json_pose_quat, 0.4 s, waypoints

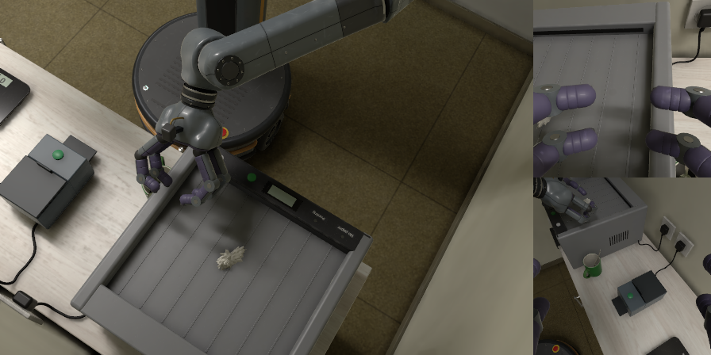R 588 -47 530, 38 69 -61, 88 -47 3, 151, tips 22 -87 176, 22 87 176, -22 87 176, -22 -87 176. L 687 404 298, 73 18 -66, 10 -98 -16, 44, tips 22 32 156, 22 -31 156, -22 -32 156, -22 32 156. Camera 934 682 1273, -35 -15 -92, -53 85 6
{"right": {"position": [0.588, -0.047, 0.530], "rotation": [0.217, -0.766, -0.469, -0.383], "gripper": 0.151, "thumb": [0.022, -0.087, 0.176], "index": [0.022, 0.087, 0.176], "middle": [-0.022, 0.087, 0.176], "ring": [-0.022, -0.087, 0.176]}, "left": {"position": [0.687, 0.404, 0.298], "rotation": [0.095, -0.912, -0.013, -0.399], "gripper": 0.044, "thumb": [0.022, 0.032, 0.156], "index": [0.022, -0.031, 0.156], "middle": [-0.022, -0.032, 0.156], "ring": [-0.022, 0.032, 0.156]}}

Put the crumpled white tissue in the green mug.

{"right": {"position": [0.588, -0.048, 0.529]}, "left": {"position": [0.733, 0.530, 0.280], "rotation": [-0.034, -0.940, 0.099, -0.324], "thumb": [0.022, 0.031, 0.156], "index": [0.022, -0.032, 0.156], "ring": [-0.022, 0.031, 0.156]}}
